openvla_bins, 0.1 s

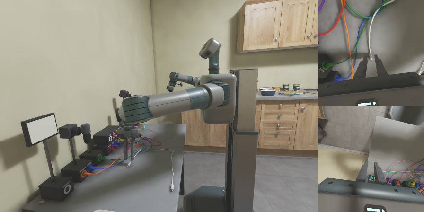R 88 -36 1510, -21 95 25, -16 21 -96, 23. L -170 298 881, 2 100 -7, 98 -3 -17, 28. Base. Camera 1301, -6 -98 -20

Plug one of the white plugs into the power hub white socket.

128 128 128 128 128 128 46 128 131 127 128 128 128 57 128 128 128
